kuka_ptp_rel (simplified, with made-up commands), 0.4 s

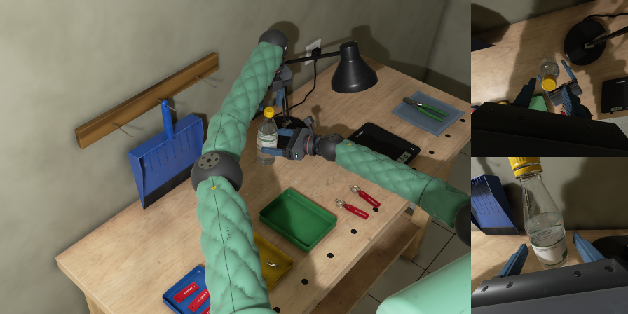R joints 71 13 -84 51 -21 26 -90, 1083 139 92, 41 89 -21, 91 -42 0, 88. L joints 87 12 -72 37 74 -98 -137, 1091 150 237, -1 0 -100, 33 -94 0, 52. Torso joints 748. Camera -235 324 1259, 73 -4 -68, -4 -100 2

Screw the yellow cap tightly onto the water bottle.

R: PTP_REL {A1 -1.08, A2 8.41, A3 0.12, A4 10.25, A5 -1.07, A6 -1.77, A7 1.19}
L: PTP_REL {A1 2.54, A2 -0.72, A3 1.27, A4 -1.47, A5 -0.23, A6 -2.68, A7 -0.77}
